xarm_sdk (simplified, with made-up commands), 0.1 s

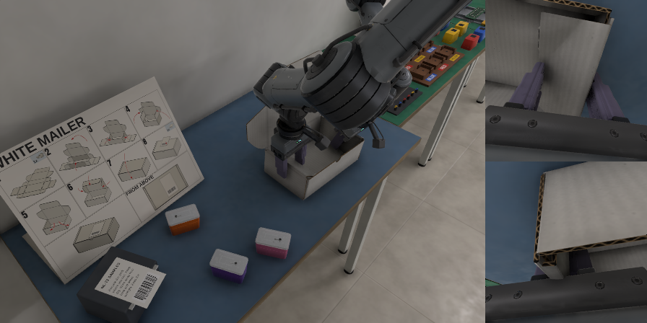R 143 -52 821, 27 -28 -92, 72 70 0, 14. L 289 96 859, -8 -8 -99, 72 69 -11, 56. Base. Camera 372 843 1563, 4 -73 -68, -100 -6 0
right.set_servo_cartesian([142.6, -52.2, 821.3, 179.9, 23.0, 134.2])
right.set_gripper_position(124)
left.set_servo_cartesian([289.2, 95.7, 858.5, -173.5, 0.1, 133.9])
left.set_gripper_position(509)
base.move(0.0, 0.0, 0.0)

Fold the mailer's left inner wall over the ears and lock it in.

right.set_servo_cartesian([145.8, -56.4, 813.4, 179.9, 24.8, 134.0])
right.set_gripper_position(98)
left.set_servo_cartesian([289.2, 94.9, 846.6, -179.5, 0.7, 133.9])
left.set_gripper_position(365)
base.move(0.0, -0.1, 0.0)
